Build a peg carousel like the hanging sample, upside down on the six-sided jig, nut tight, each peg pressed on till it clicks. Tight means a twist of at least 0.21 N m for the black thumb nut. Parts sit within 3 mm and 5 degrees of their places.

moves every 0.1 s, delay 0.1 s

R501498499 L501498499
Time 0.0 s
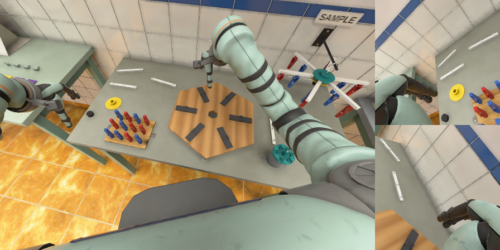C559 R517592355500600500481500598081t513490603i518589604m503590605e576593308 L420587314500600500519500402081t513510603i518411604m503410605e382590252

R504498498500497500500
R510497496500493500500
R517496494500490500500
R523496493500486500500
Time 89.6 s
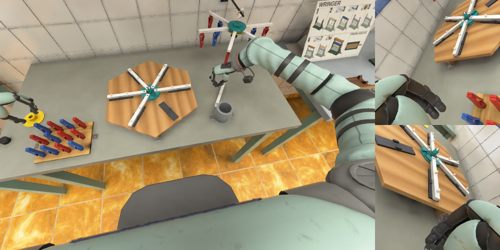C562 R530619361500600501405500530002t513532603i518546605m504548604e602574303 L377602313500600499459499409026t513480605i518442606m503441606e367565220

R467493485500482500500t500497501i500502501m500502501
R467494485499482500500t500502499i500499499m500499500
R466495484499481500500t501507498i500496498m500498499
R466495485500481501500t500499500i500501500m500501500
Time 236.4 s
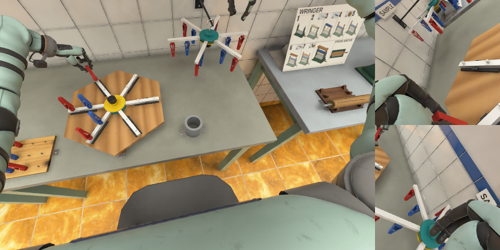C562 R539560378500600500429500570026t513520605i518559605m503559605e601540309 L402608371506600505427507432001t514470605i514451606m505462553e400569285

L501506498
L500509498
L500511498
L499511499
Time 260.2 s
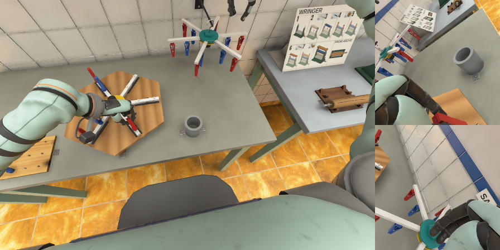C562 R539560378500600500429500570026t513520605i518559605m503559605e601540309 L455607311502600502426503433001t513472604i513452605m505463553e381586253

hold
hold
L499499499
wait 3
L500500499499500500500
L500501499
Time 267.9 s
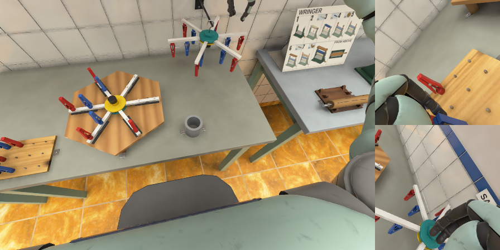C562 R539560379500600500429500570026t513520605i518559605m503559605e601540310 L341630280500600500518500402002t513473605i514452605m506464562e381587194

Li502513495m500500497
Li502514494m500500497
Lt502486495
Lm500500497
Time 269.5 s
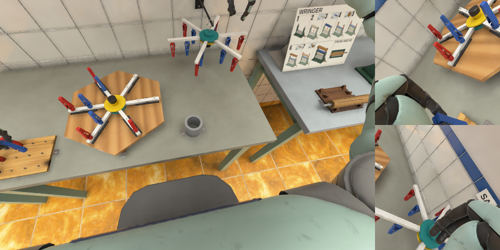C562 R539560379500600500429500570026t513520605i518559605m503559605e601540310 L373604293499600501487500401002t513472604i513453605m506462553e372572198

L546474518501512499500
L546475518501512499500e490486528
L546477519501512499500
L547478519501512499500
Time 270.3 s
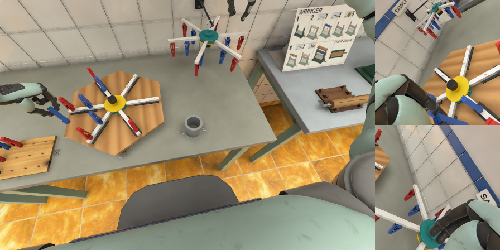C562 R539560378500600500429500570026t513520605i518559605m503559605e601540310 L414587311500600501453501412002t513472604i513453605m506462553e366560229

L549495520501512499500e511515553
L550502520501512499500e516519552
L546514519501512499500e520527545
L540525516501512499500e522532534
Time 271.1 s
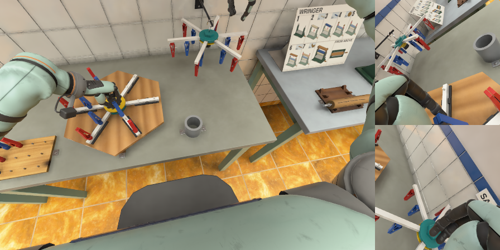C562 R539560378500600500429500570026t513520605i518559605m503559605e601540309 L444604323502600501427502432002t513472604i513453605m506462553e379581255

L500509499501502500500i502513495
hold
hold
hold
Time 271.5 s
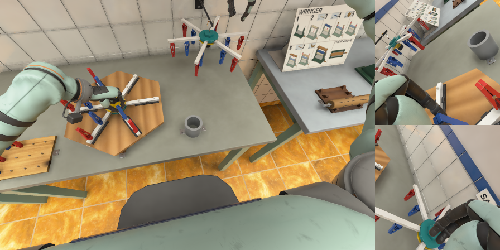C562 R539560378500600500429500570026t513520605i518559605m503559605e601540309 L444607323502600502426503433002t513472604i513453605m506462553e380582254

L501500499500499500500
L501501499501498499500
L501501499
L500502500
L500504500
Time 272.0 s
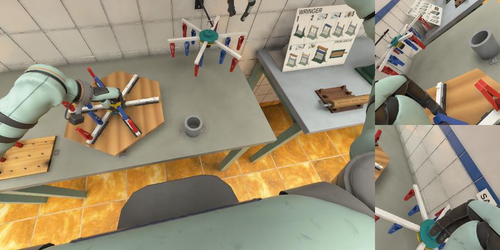C562 R539560378500600500429500570026t513520605i518559605m503559605e601540309 L444608324503600503427504432002t513472604i513453605m506462553e380584253

L500506499
L500508498
L500510499
L499509499
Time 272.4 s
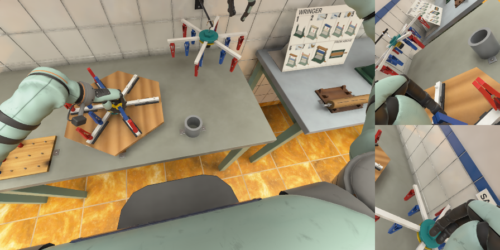C562 R539560379500600500429500570026t513520605i518559605m503559605e601540310 L444610324503600503427505432001t513471604i513452605m506462553e380585253

hold
hold
hold
L499501499t502490497i502510496
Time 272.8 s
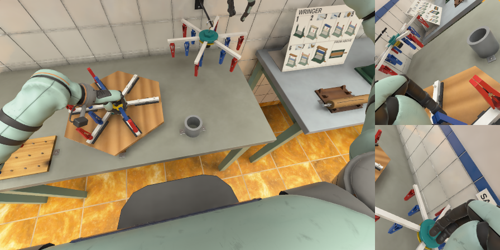C562 R539561379500600500429500570026t513520605i518559605m503559605e600540310 L444611324503600503427505432001t513471604i513452605m506462553e380585253

L499498499t501497499i501504499
Lt500501500i500499500
Lt500501500
L500499499t500501500i500498500
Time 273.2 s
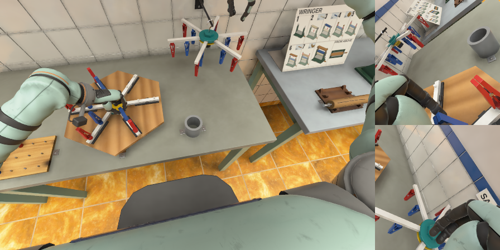C562 R539560378500600500429500570026t513520605i518559605m503559605e601540309 L444610324503600503427504432003t513473604i514451606m506462553e380585252

Lt500502500i500498500
Lt500502500i499497500
Lt500502500i499498500
Lt500501500i499497500m500500501
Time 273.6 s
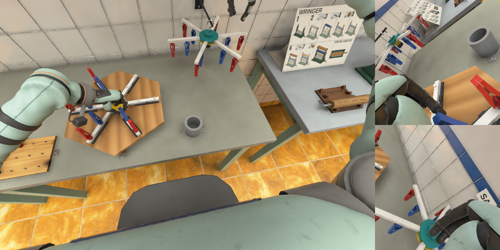C562 R539560378500600500429500570026t513520605i518559605m503559605e601540309 L444610324503600503427504432007t513475604i513448606m506462553e380585253

L500497499t500502500i500497500m500502503
L499488498500499500500t500503500i500495500m500501506
L495479498500497500500m500500504
L481476496500493500500i500498500m500500503
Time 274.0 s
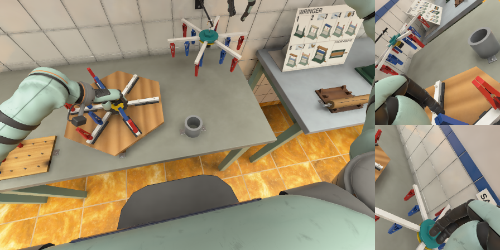C562 R539560378500600500429500570026t513520605i518559605m503559605e601540309 L444607323503600503428504431011t513477604i513444606m506464557e379582253

L466478493500489501500e483482482
L456486490499488500500m500500502e483485472
L451494490499488500500e484486467
L450500490500488501500m499500502e487488465
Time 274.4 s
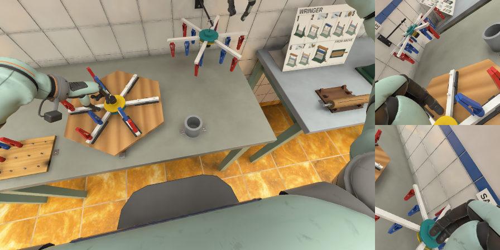C562 R539560378500600500429500570026t513520605i518559605m503559605e601540309 L428600321502600503440504420012t513478604i513443606m506464559e371574241

L451503490500487501500e490489466
L451505490499487500500m500500502e493491469
L452507490499488500500e496493472
L452508490499487501500e497493474
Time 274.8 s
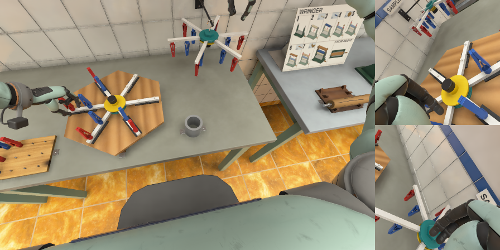C562 R539560378500600500429500570026t513520605i518559605m503559605e601540309 L406602317502600502456503410012t513478604i513443606m505464561e368569226

L451509490499487501500e499496477
L451510490500487501500
L452511490500487501500
L452512490499488501500
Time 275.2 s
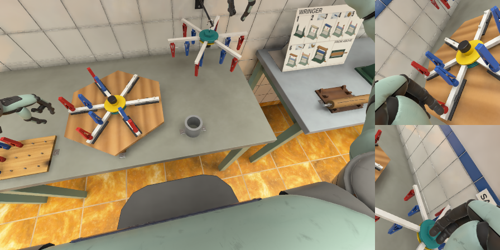C562 R539560378500600500429500570026t513520605i518559605m503559605e601540310 L384606313501600502475503403012t513478604i513443606m506464562e368568216

L452512491499488501500
L453513491499487501500e502506495
L453514490499487501500e503509496
L453515490500487501500
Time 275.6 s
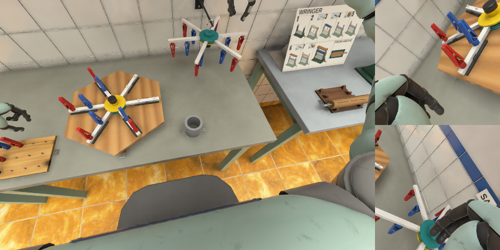C562 R539560378500600500429500570026t513520605i518559605m503559605e601540310 L362612309501600501493501400012t513478604i513443606m506464562e369570213

L455515491500487501500
L458515491499488501500
L463514492499490501500
L473512495500492501500
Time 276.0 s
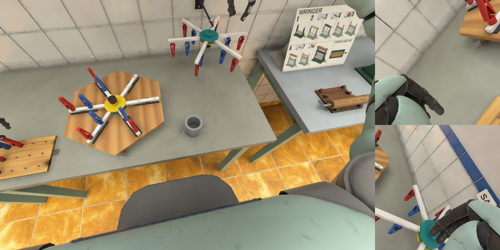C562 R539560379500600500429500570026t513520605i518559605m503559605e601540310 L343619305501600500512500401012t513478604i513443606m506464562e369573214

L484509497500494501500
L494504498
hold
hold
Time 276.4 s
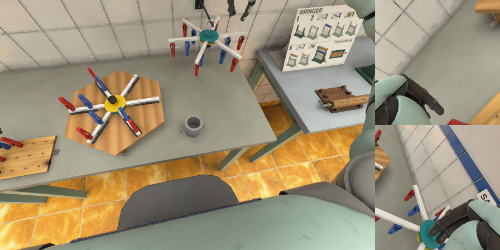C562 R539560378500600500429500570026t513520605i518559605m503559605e601540310 L336623304500600500519500402012t513478604i513443606m506464562e370574215

L501499499
hold
L501503500
L501511500
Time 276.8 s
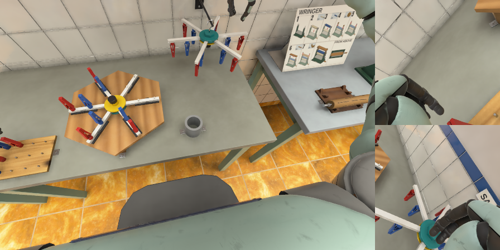C562 R539560378500600500429500570026t513520605i518559605m503559605e601540310 L336623304500600500519500402012t513478604i513443606m506464562e370575215

L501514499
L501513499
L501509499
L501503499
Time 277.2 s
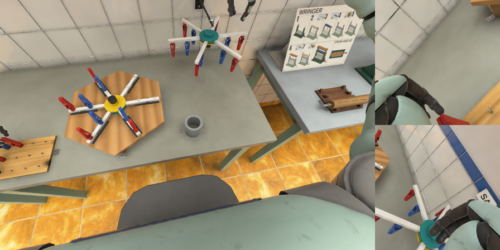C562 R539560378500600500429500570026t513520605i518559605m503559605e601540310 L336630304500600500519500402012t513478604i513443606m506464562e371578216

hold
hold
Lt500496501i500506500
hold
Lt500496500i500506500
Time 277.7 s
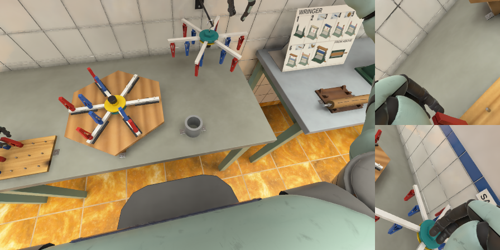C562 R539560378500600500429500570026t513520605i518559605m503559605e601540310 L336630304500600500519500402009t513477605i513446606m506464562e371579216

Lt500494500i501506500
Lt500494500i501506500
Li501507500
Lt500496498i500505498
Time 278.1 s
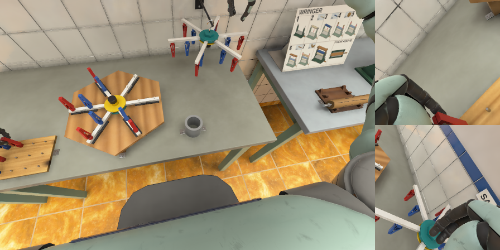C562 R539560378500600500429500570026t513520605i518559605m503559605e601540310 L336630304500600500519500402002t513472605i513451606m506464562e371579216

Lt501491496i502510495m500500498
Lt502485494i503514493m500500497
hold
Lm500500497
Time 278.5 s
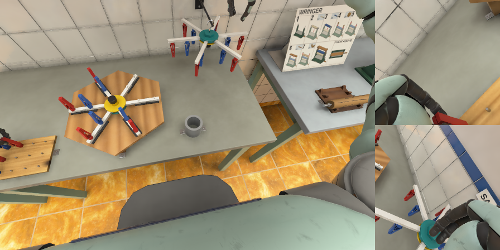C562 R539560378500600500429500570026t513520605i518559605m503559605e601540310 L336630304500600500519500402001t513472604i515452605m506464560e371579216

Lm500500497
hold
Lm500500497
hold
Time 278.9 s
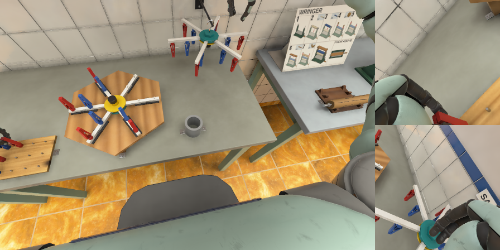C562 R539560378500600500429500570026t513520605i518559605m503559605e601540310 L336630304500600500519500402001t513471604i515452605m506464556e371579216

hold
Lm500499498
hold
L501497499
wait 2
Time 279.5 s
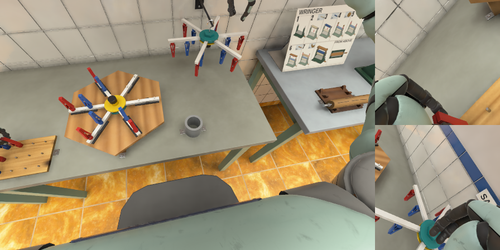C562 R539560378500600500429500570026t513520605i518559605m503559605e601540310 L336630304500600500519500402001t513471604i515452605m506463553e371579216

hold
L503487500t503486496
L506476501
L518468505
L532465510
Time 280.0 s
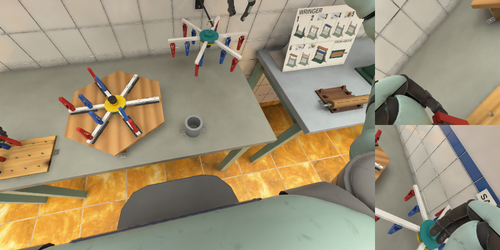C562 R539560378500600500429500570026t513520605i518559605m503559605e601540310 L338624305500600500519500402001t513471604i515452605m506463553e370573214

L542468513
L547473515e496488504
L549478516e497493510
L550480516501500499500e498496513
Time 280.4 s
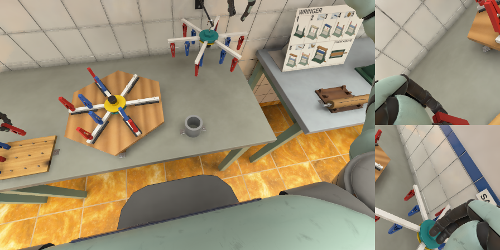C562 R539560378500600500429500570026t513520605i518559605m503559605e601540310 L357611311499600500519500402001t513471605i515452605m506463553e367567215

L550482516e498497517
L551484516e499501523
L551485517t504486495e501505529
L551486517501500500500
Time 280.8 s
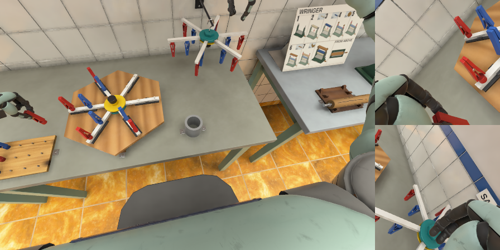C562 R539560378500600500429500570026t513520605i518559605m503559605e601540310 L379604318500600501519501402001t513471605i515452605m506463553e367567225

L552488516
L552489516
L552489517500500499500
L551490517
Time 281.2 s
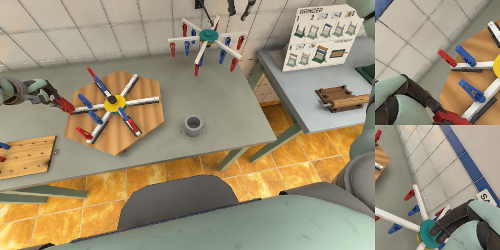C562 R539560378500600500429500570026t513520605i518559605m503559605e601540309 L402600326499600501520501402001t516471605i515452605m506463553e370570242

L551492516e519513545
L552493516501500500500t501486495
L552494517
L552496516
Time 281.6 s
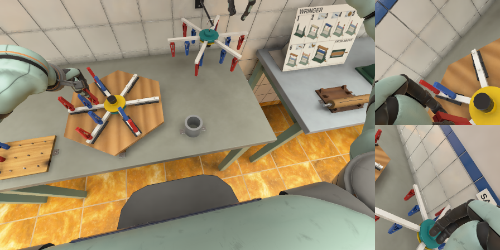C562 R539560378500600500429500570026t513520605i518559605m503559605e601540309 L425597334499600502520502402001t516471605i515452605m506463553e380574262

L552498516501500499500
L551499516
L551502516
L550505516
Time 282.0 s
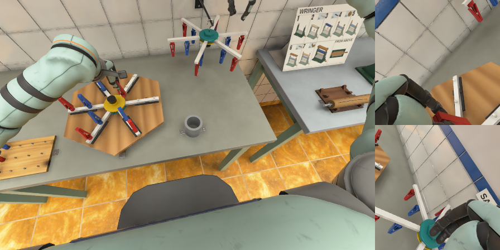C562 R539560378500600500429500570026t513520605i518559605m503559605e601539309 L448597342499600502520502402001t516471605i515452605m506463553e396575279

L545510514
L538515511
L523517506
L509515502t500486495
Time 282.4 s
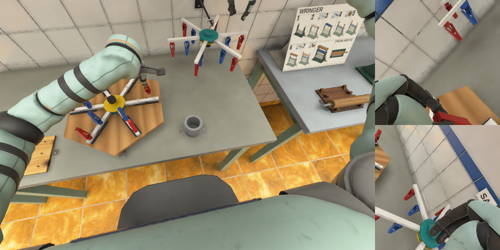C562 R539560378500600500429500570026t513520605i518559605m503559605e600539309 L466602348499600502520502402001t516471605i515452605m506463553e409578287

L502508500
L500501499501500500500
L499499499
hold
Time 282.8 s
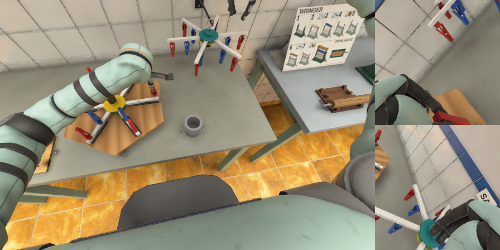C562 R539560378500600500429500570026t513520605i518559605m503559605e601539309 L468606349499600503520503402001t515471604i515452605m506463553e410580287

hold
hold
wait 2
L498499498
hold
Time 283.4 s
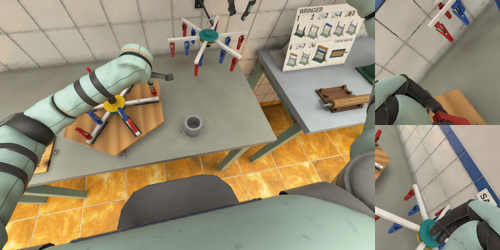C562 R539560378500600500429500570026t513520605i518559605m503559605e601540309 L468606349499600503520503402001t515471604i515452605m506463553e410580286

L498498498
hold
hold
hold
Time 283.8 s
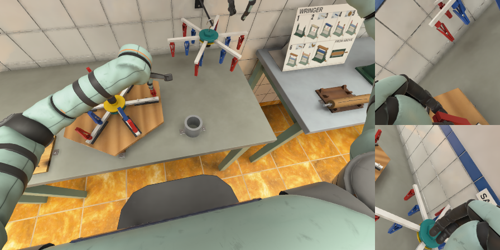C562 R539560378500600500429500570026t513520605i518559605m503559605e601540309 L467606349499600503520503402001t515471604i515452605m506463553e410580286

L500500499499501501500
L499501499497502502500
L499501499497502502500
L499500499499501502500
L499501499
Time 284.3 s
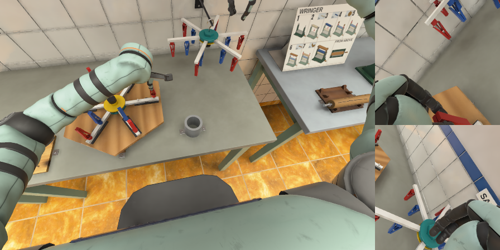C562 R539560378500600500429500570026t513520605i518559605m503559605e601540309 L467607349497600499518500402001t515471604i515452605m506463553e410579287

L499502499
L499504498
L500506498
L500507499
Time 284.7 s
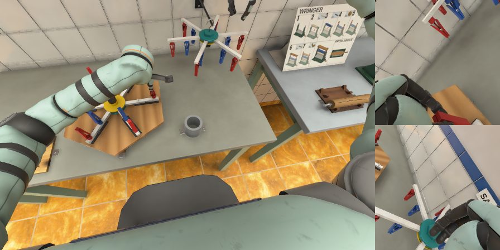C562 R539560378500600500429500570026t513520605i518559605m503559605e601540309 L467609349496600500518500402001t515471604i515452605m506463553e411580287

L499509499
hold
L498506499499500500500
hold
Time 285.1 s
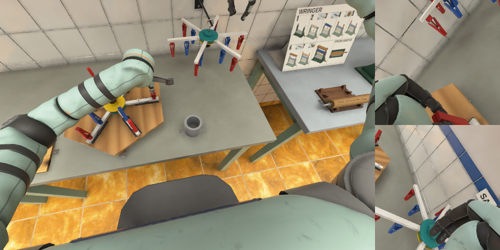C562 R539560378500600500429500570026t513520605i518559605m503559605e600540310 L467611349496600500518501402001t514471604i515452605m506463553e410581287

hold
L499500498t500490497i500510497
L499497498t500496499i500504499
L499497499t500501500i501500500
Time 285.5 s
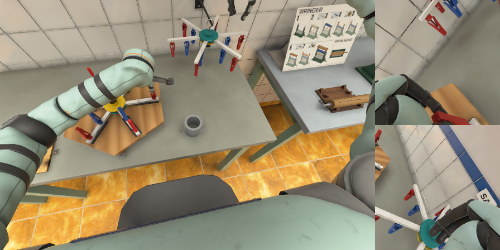C562 R539560378500600500429500570026t513520605i518559605m503559605e601540309 L467610349496600499518500402001t514471604i514451606m506463553e411581287

Lt501502500i501499500
hold
Lt500502500i500498500
Li500498499
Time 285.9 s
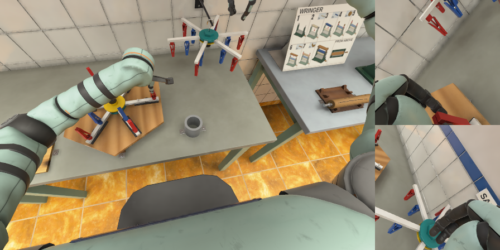C562 R539560378500600500429500570026t513520605i518559605m503559605e601539309 L467610349496600499518500402005t514473604i515450606m506463553e411581286

hold
hold
L499497499t499502500i499496500m500501504
L498487498t499504500i498495501m500501506
